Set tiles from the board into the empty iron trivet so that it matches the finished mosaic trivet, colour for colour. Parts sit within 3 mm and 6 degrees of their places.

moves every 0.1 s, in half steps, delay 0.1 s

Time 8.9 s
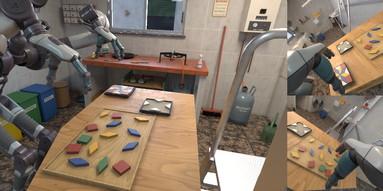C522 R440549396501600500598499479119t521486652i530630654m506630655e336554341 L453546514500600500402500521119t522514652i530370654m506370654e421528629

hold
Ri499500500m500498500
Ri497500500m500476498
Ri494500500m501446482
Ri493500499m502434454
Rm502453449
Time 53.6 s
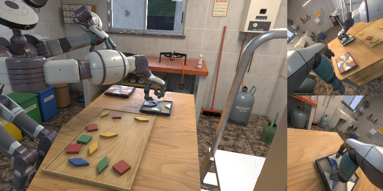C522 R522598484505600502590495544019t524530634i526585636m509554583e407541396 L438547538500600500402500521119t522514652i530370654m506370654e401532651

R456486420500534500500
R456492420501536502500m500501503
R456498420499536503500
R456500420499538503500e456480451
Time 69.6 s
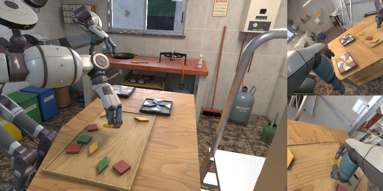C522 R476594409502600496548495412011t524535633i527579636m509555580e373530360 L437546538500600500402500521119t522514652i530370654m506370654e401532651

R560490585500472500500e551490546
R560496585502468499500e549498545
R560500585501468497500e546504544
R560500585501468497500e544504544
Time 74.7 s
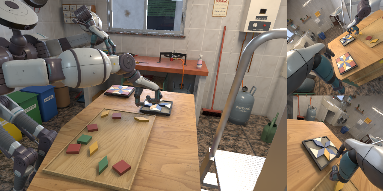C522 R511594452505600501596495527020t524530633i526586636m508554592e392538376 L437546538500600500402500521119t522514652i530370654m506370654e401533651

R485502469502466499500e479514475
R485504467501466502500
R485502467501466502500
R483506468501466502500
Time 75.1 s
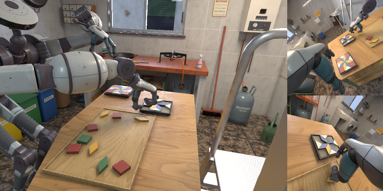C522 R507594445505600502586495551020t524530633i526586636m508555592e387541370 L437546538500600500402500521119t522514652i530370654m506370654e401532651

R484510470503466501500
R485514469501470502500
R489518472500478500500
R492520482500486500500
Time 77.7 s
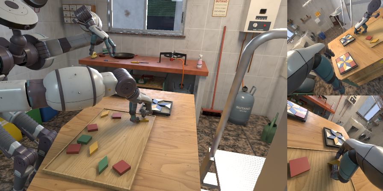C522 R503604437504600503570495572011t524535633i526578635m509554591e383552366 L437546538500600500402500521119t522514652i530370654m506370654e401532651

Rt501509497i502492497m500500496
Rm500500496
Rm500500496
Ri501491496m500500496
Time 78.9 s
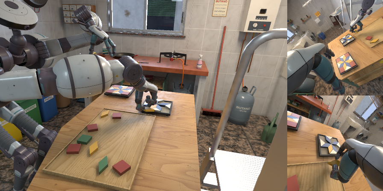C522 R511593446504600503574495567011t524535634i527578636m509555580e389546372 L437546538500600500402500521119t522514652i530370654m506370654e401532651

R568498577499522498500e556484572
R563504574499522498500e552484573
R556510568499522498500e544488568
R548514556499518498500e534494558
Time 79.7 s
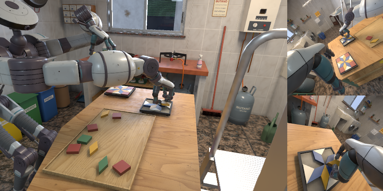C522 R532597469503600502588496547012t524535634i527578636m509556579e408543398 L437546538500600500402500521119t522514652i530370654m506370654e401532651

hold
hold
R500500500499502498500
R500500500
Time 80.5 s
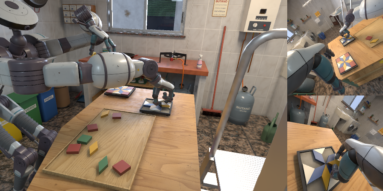C522 R532599469505600502588495547012t524535634i527578636m509556579e408543398 L437546538500600500402500521119t522514652i530370654m506370654e401533651

R500506500
R500506500
R499506503
R499506503
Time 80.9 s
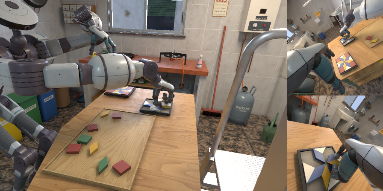C522 R532600469505600502587495548012t524535634i527578636m509556579e409544398 L437546538500600500402500521119t522514652i530370654m506370654e401533651

R499508503
R499508503
hold
hold
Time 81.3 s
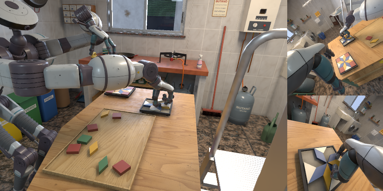C522 R532601470505600502587495548012t524535634i527578636m509556579e409545398 L437546538500600500402500521119t522514652i530370654m506370654e401533651

hold
Rt501507498i501493497
Rt500502499i500498499
Rt500499500i500501500
hold
Rt500498500i500501500
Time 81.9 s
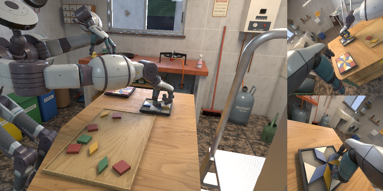C522 R532601470505600502587495548012t524535633i526579636m509556579e409545398 L437546538500600500402500521119t522514652i530370654m506370654e401533651

Ri500502500
Rt500498500i500502500
Ri500502500
R499498498t500498500
R492484496500502500500t500496500i499505500m500499503
R481470494502508499500t500497500m500499508e489472480
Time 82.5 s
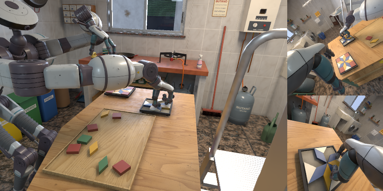C522 R532601470505600502587495548016t524532633i526582636m509556579e409545398 L437546538500600500402500521119t522514652i530370654m506370654e401533651

R462468487500516500500t500499500m500498509e472458461
R446474482500524500500m500499509e465454451
R436484479501532502500t500501500m500500506e462456449
R434490478501536502500m500501504e461456454
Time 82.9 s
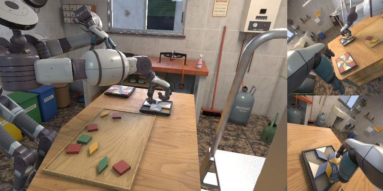C522 R525596467505600502592494538020t524530633i525586636m509554589e403538391 L437546538500600500402500521119t522514652i530370654m506370654e401532651

R434496480500536500500
R436496479498536501500
R434500480499538503500
R434500478499538503500
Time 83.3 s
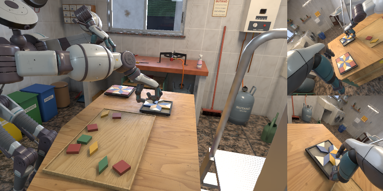C522 R510594463506600501599494513020t524530633i525586636m509555592e395530382 L437546538500600500402500521119t522514652i530370654m506370654e401532651

R434500480499538503500e476478478
R436500479499538503500e480478484
R436500479499536503500e484478489
R434500478499538503500
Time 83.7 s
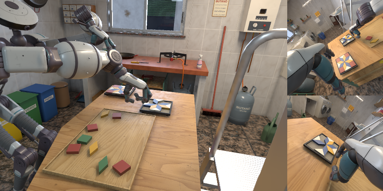C522 R496594459506600500599494484020t524530633i525586636m509555592e390526376 L437547538500600500402500521119t522514652i530370654m506370654e401533651

R434498480499538503500
R434502480497538503500
R436502479497538503500e494482500
R436502479499538503500e494484500
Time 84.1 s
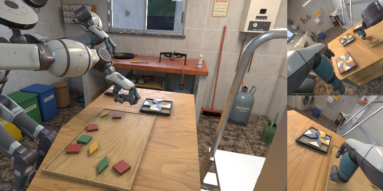C522 R482594454506600498591494458020t524530633i525586636m509555592e386524373 L437546538500600500402500521119t522514652i530370654m506370654e401532651

R434502480499538503500e496490501
R434508480497536505500e498494501
R439514480497532505500e497496497
R446518482497526503500e496500495
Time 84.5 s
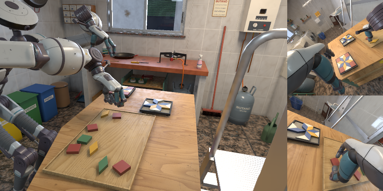C522 R468595450505600497576494435020t524530633i525586636m509555592e384522372 L437546538500600500402500521119t522514652i530370654m506370654e401533651

R462524487499518503500
R481526494
R495516497499504504500
hold
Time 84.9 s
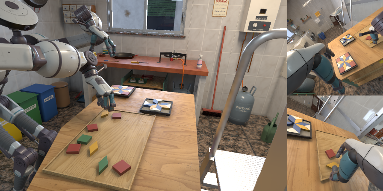C522 R460599447505600496566494425020t524530633i525586636m509555592e383523371 L437546538500600500402500521119t522514652i530370654m506370654e401533651

R501500502
hold
R498502501
R498508501
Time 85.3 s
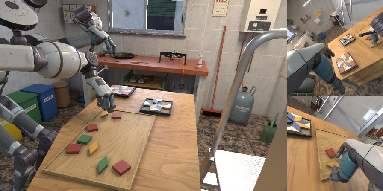C522 R460600447503600496566495425020t524530633i525586636m509555592e384523371 L437546538500600500402500521119t522514652i530370654m506370654e401533651

R498516501
R500518500
R500516500t500502500i500498500
R500512500t500502499i500497499
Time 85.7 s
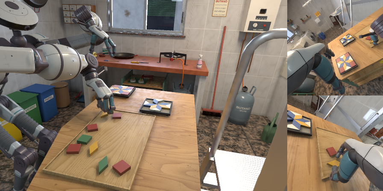C522 R459602447503600496566495425020t524530633i525586636m509555592e384525371 L437546538500600500402500521119t522514652i530370654m506370654e401533651

R500508500t500501500i500499500
Rt500501500
hold
Ri500498500
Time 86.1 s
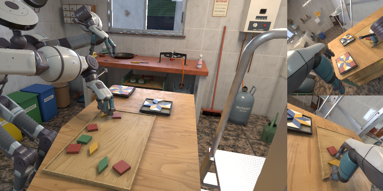C522 R459604447503600496566495425017t524532633i525584636m509555592e385526371 L437546538500600500402500521119t522514652i530370654m506370654e401533651

Rt500504500i501495500
Rt500504500i501495500
Rt500504500i501495500
Ri500495500
Rt500498499i500498499
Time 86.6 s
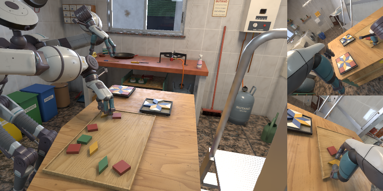C522 R459604447503600496566495425011t524536634i526579636m509555592e385526371 L437546538500600500402500521119t522514652i530370654m506370654e401533651

Rt500502498i500496497m500500498
Rt500506497i501494496m500499496
Rt501508497i501493497
Rt501508497i502491497m500500496
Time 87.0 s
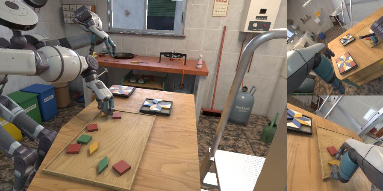C522 R459604447503600496566495425011t524535633i526579635m509554590e385526371 L437546538500600500402500521119t522514652i530370654m506370654e401533651

Rm500500496
Rm500500496
Ri501491496m500500496
R500498500
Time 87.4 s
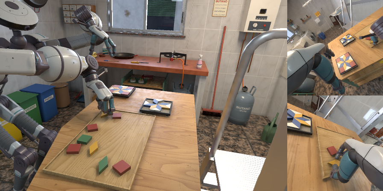C522 R459604447503600496566495425011t525535633i527578636m509554585e385526371 L437546538500600500402500521119t522514652i530370654m506370654e401533651

R500484500m500500496e496482501
R503466501500498500500e494478502
R511454509500494500500m500501497e498478507
R524458515500488500500e501480508
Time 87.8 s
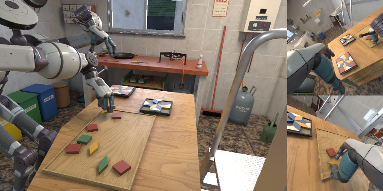C522 R460599447503600496566495425011t525535633i526578636m509554580e384523371 L437547538500600500402500521119t522514652i530370654m506370654e401532651

R537466523500480500500
R545476527500472500500
R548486530500468500500
R548492530499464498500
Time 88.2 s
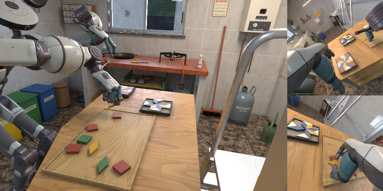C522 R468593452503600496578495437011t525535633i526578636m509555579e385520374 L437546538500600500402500521119t522514652i530370654m506370654e401533651

R548496530501464497500e506504504
R550496530502464499500e506502504
R551498532502462499500e508508506
R549500532501462497500e507514502
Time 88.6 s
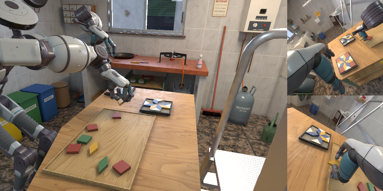C522 R478592459503600497591495460011t525535633i526578636m509555579e387521376 L437546538500600500402500521119t522514652i530370654m506370654e401532651

R548502530503464497500e510518505
R550500530504464499500e511514507
R550500530502462499500e514516510
R550502530502462499500e515514512
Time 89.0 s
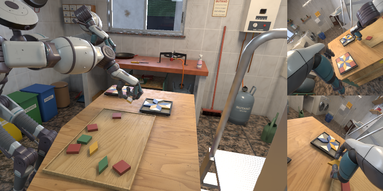C522 R489592465504600498599496486011t525535633i526578636m509555579e390523378 L437546538500600500402500521119t522514652i530370654m506370654e401532651

R551502532501464497500
R551502532503464497500
R551504532504464499500
R550504530502464499500
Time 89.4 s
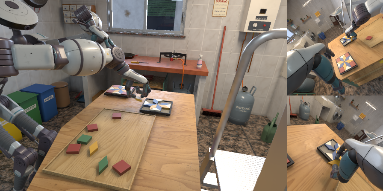C522 R500592472505600500599495513011t525535633i526578636m509555579e394526381 L437546538500600500402500521119t522514652i530370654m506370654e401532651

R548506530502464499500
R548508530501464497500e527524529
R547516528502468499500e528526533
R542522526502476499500e528532533
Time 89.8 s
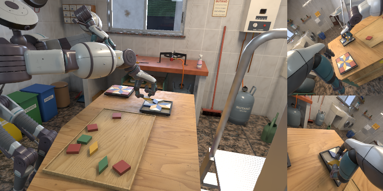C522 R510593478504600501592496538011t525535633i526578636m509555579e400531387 L437547538500600500402500521119t522514652i530370654m506370654e401533651

R529526518502484499500e521526525
R516524509e510520511
R505516503e503514501
Re499508498
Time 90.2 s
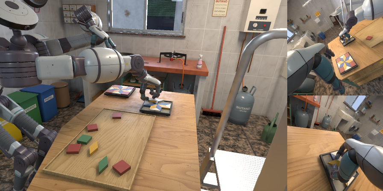C522 R516599481504600502588496547011t525535633i526578636m509555579e404536392 L437547538500600500402500521119t522514652i530370654m506370654e401533651

hold
hold
R500502500500498500500
R500504500499496498500
